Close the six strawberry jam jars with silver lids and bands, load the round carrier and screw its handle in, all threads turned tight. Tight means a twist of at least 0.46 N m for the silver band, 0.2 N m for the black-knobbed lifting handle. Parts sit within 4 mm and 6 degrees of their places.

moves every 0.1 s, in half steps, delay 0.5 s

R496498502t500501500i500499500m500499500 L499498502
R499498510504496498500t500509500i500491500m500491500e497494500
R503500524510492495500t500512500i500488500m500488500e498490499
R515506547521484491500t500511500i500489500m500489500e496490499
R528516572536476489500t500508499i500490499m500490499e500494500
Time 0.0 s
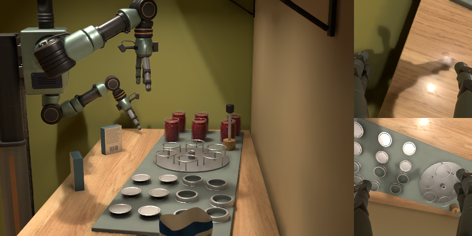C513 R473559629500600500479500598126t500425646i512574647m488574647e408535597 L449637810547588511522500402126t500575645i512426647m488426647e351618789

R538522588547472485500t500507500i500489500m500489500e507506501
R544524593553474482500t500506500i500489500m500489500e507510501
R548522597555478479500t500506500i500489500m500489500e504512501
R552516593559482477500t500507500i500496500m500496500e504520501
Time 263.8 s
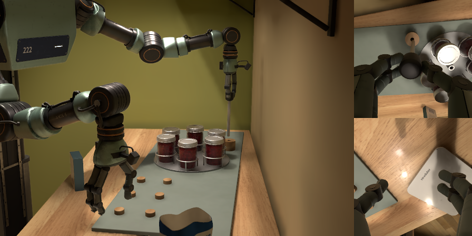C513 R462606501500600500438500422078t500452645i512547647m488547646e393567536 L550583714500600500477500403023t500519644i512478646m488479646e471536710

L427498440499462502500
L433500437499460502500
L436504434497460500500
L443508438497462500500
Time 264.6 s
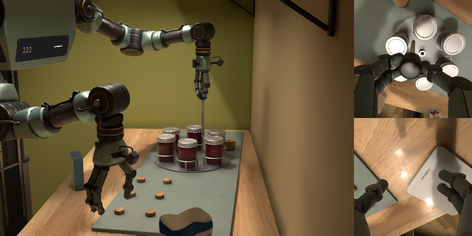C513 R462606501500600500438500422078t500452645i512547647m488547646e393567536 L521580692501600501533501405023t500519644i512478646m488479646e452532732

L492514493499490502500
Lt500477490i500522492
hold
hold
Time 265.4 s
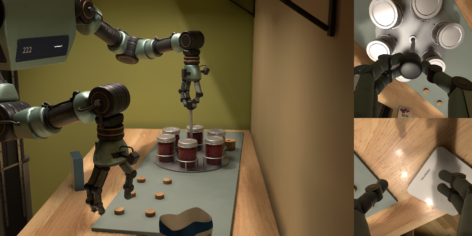C513 R462606501500600500438500422078t500452645i512547647m488547646e393567536 L512586681499600500557500418023t500519645i512479646m488479646e450540729

L500508503501500498500
L499508502
L496506502
L496506499
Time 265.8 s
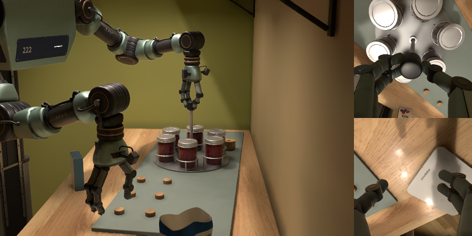C513 R462606501500600500438500422078t500452645i512547647m488547646e393567536 L513587682499600500557500418023t500519645i512479646m488479646e450541728

L497508497
L495508496
L495508496
L495506496
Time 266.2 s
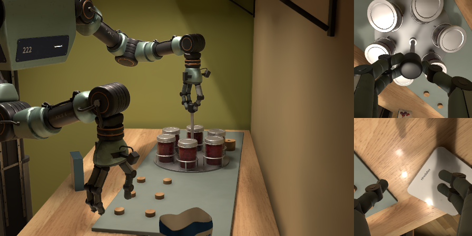C513 R462606501500600500438500422078t500452645i512547647m488547646e393567536 L513590682500600501557501418023t500519645i512479646m488479646e449542728

L495506496
L496508499
L497508500
L497508500498500499500
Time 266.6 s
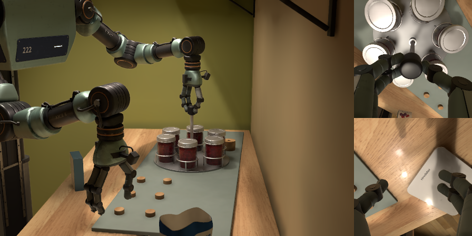C513 R462606501500600500438500422078t500452645i512547647m488547646e393567536 L513592682500600501557501418023t500519645i512479646m488479646e448545726

L497508500
L496506499
L497506497
L498508499
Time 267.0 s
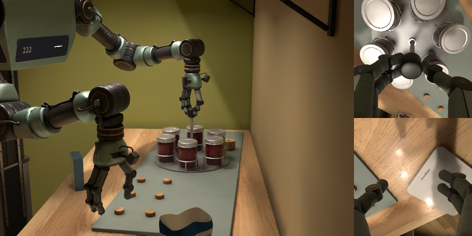C513 R462606501500600500438500422078t500452645i512547647m488547646e393567536 L513594681500600501557501418023t500519645i512479646m488479646e448546725

L497496500
hold
L498498499
hold
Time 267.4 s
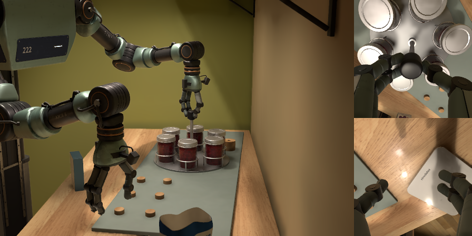C513 R462606501500600500438500422078t500452645i512547647m488547646e393567536 L513596681500600500557500418023t500519645i512479646m488479646e447547725

hold
hold
L498498499500502500500
L498498499500520500500
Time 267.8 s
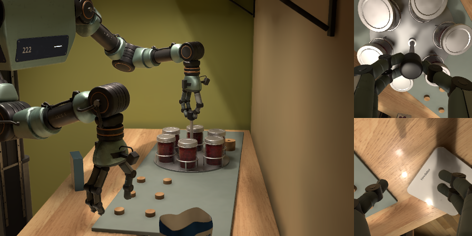C513 R462606501500600500438500422078t500452645i512547647m488547646e393567536 L513596681500600500557500418023t500519645i512479646m488479646e447547725

L497498497500544500500
L496500499500564500500
L496500499498572499500
L496498499498576499500
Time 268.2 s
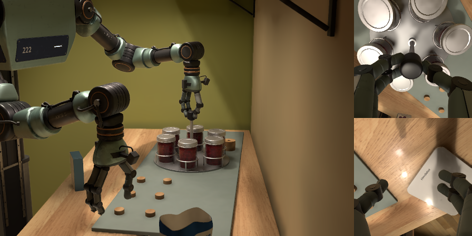C513 R462606501500600500438500422078t500452645i512547647m488547646e393567536 L513596681500600500557500418023t500519645i512479646m488479646e447547725

L496500499500576500500
L496500499500576500500
L496500499500578500500
L496500499500578500500
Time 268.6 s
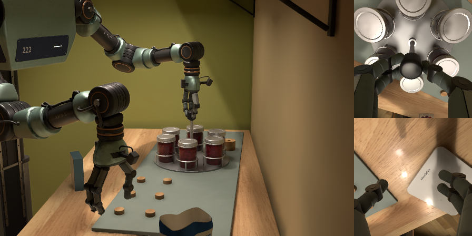C513 R462606501500600500438500422078t500452645i512547647m488547646e393567536 L513596681500600500517500401023t500519645i512479646m488479646e447547725

L494498500500578500500
L496500502500578500500
L496500502500576500500
L496500502500578500500
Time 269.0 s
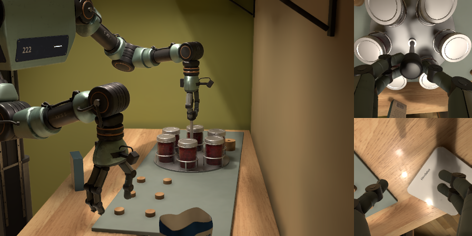C513 R462606501500600500438500422078t500452645i512547647m488547646e393567536 L512596681500600500461500408023t500519645i512479646m488479646e447547725

L496500502500578500500
L496498502500576500500
L496500502500576500500
L499500502500576500500
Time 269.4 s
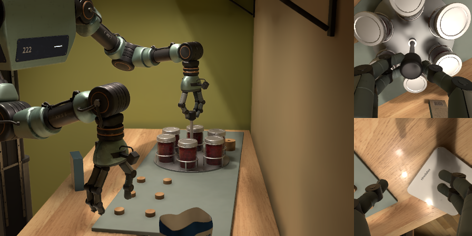C513 R462606501500600500438500422078t500452645i512547647m488547646e393567536 L512596681501600500417501444023t500519645i512479646m488480646e446546726

L497498503500578500500
L497498503500578500500
L499500502500578500500
L499500502500576500500
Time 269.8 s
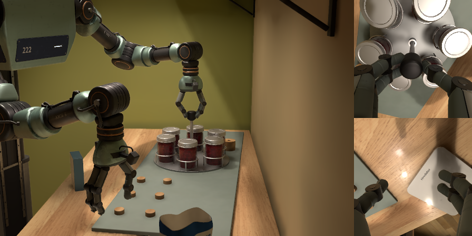C513 R462606501500600500438500422078t500452645i512547647m488547646e393567536 L512597682501600500400501499023t500519645i512479646m488480646e446545727

L499498502501578498500
L499498502501576498500
L499498502500578500500
L499498502500578500500
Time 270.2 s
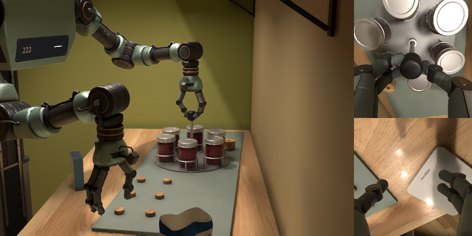C513 R462606501500600500438500422078t500452645i512547647m488547646e393567536 L512597682500600500415501553023t500520645i512479646m488480646e446545728

L499500502500578500500
L500498500501578498500
L500498500501576498500
L500500500500578500500
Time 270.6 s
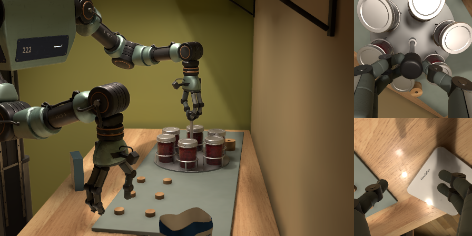C513 R462606501500600500438500422078t500452645i512547647m488547646e393567536 L512597682501600500452501588023t500520645i512479646m488480646e446545728

L500500500500576500500
L500500500500578500500
L500500500501578498500
L500498500501578498500
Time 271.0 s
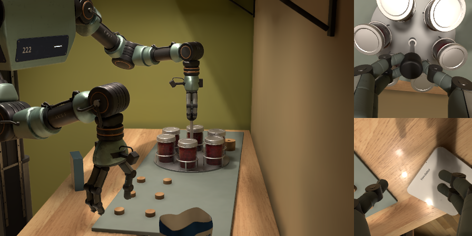C513 R462606501500600500438500422078t500452645i512547647m488547646e393567536 L513597682501600500509500600023t500520645i512479646m488480646e447545727

L498498499500578500500
L498500499500578500500
L498500499500576500500
L498498499501576498500
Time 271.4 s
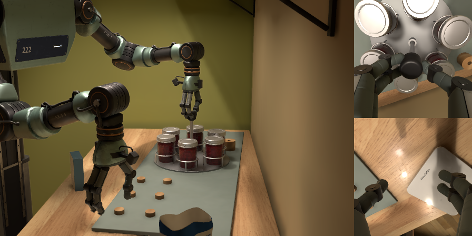C513 R462606501500600500438500422078t500452645i512547647m488547646e393567536 L513597682500600500567500574023t500519645i512479646m488480646e447546726

L498498499501576498500
L498500499500578500500
L497500497500580500500
L497500497500562500500
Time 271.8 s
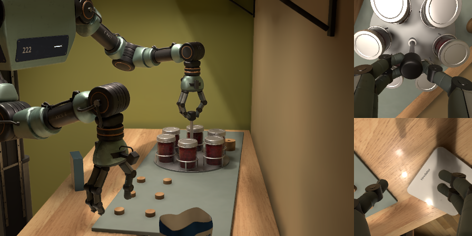C513 R462606501500600500438500422078t500452645i512547647m488547646e393567536 L513597682500600500595500532023t500519645i512479646m488480646e447546726

L498500499500534500500
hold
hold
L498500499498496499500t500481493i500517494m500517494
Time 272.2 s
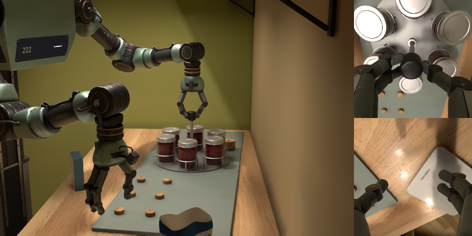C513 R462606501500600500438500422078t500452645i512547647m488547646e393567536 L513597682500600500595500468023t500519645i512479646m488480646e447548725

L497500500498494499500t500493498i500507498m500507498
L497500500500494500500t500501500i500499500m500499500
L500500500500490500500t500502500i500498500m500498500
L500500500500472500500t500503500i500497500m500497500
